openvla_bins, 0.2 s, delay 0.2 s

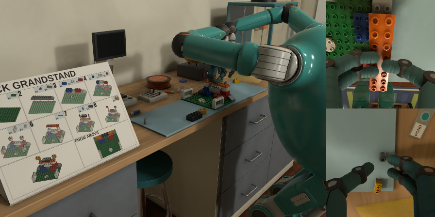R 335 -180 1596, 1 93 37, -72 -25 65, 20, tips 0 -19 146, 12 18 147, -12 18 147. L 253 -121 1424, -1 93 37, 70 -26 66, 2, tips 0 10 127, 12 -10 128, -12 -10 128. Base. Camera 494, 0 -93 -37

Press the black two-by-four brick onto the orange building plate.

128 128 128 128 128 128 41 128 128 128 128 128 128 128 128 128 128 125 127 128 128 128 33 128 128 128 128 128 128 128 128 128 128 128 128
